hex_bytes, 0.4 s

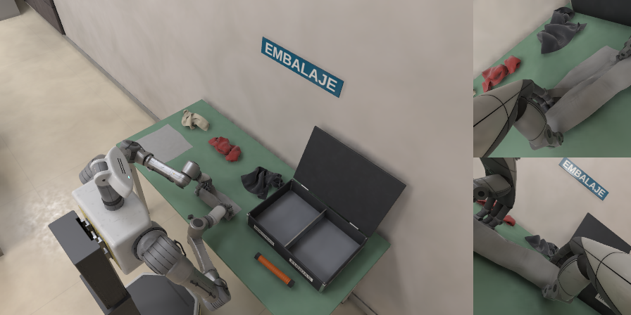R -23 1570 1006, 40 83 39, 60 -56 58, 32, tips 14 24 135, 25 72 136, 6 72 136, -11 64 132. L -154 1576 1147, -19 96 -19, -68 -26 -68, 50, tips 13 -18 134, 25 -83 135, 6 -84 136, -11 -84 131. Base. Camera 1603, 2 75 67, 100 -2 0

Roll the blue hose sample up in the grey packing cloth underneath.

800800800800800800D518008008008008008008008008008008008007F58128156CA80E7F7D1181A7718008008A48017FF8A8800801898801800800800
